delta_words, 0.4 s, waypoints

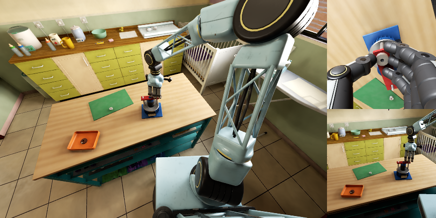R -48 588 588, 0 100 0, -22 0 -98, 21, tips 0 -22 176, 30 12 176, 0 23 179, -30 13 176. Camera 784, 0 79 61, 100 0 0

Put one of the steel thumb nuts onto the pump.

R near 2 cw 44 close 15t500511496i500500500m500486495r500500500
